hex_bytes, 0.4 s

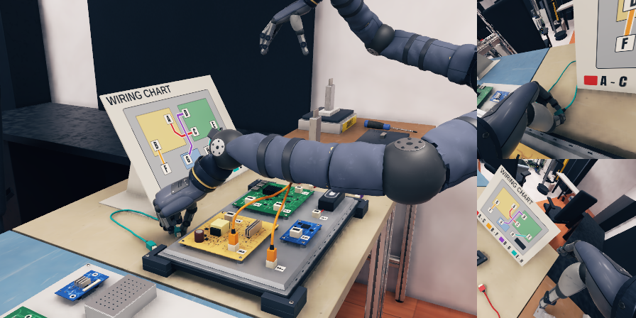R 127 85 1246, 0 100 0, -96 0 28, 96, tips 15 -12 123, 21 106 124, 4 106 125, -13 107 122, -28 104 102. L -129 409 807, -3 97 26, 99 0 11, 2, tips 18 -34 124, 16 -57 126, 7 -45 63, -10 -43 56, -22 -42 51. Camera 425, 0 31 95, 100 0 0

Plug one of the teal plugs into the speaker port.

80080080080080080000080080080080080080080080080080080080080080080080B80080A7F858983EFE87EC85E8267F07AC82480180982880281081B80780D81C
